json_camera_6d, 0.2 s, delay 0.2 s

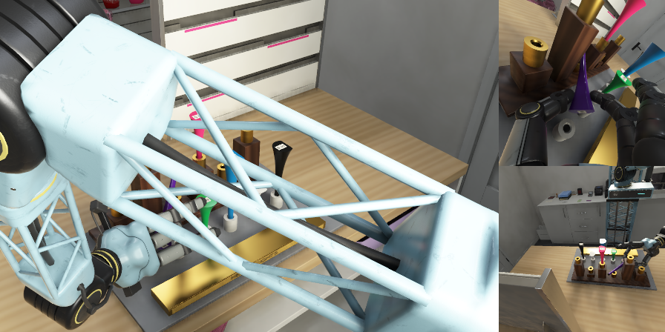R -170 126 997, 32 -18 93, 89 -29 -36, 26, tips 0 -26 175, 30 97 175, 0 24 178, -30 105 172. Camera 736, 3 -82 -57
{"arm": {"position": [-0.170, 0.126, 0.997], "rotation": [-0.335, -0.940, -0.067, 0.886, -0.290, -0.363], "gripper": 0.026, "thumb": [0.000, -0.026, 0.175], "index": [0.030, 0.097, 0.175], "middle": [0.000, 0.024, 0.178], "ring": [-0.030, 0.105, 0.172]}}

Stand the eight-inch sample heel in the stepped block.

{"arm": {"position": [-0.165, 0.100, 0.975], "rotation": [-0.334, -0.940, -0.068, 0.885, -0.289, -0.365], "gripper": 0.012, "thumb": [0.000, -0.020, 0.174], "index": [0.030, 0.096, 0.175], "middle": [0.000, 0.014, 0.175], "ring": [-0.030, 0.109, 0.170]}}
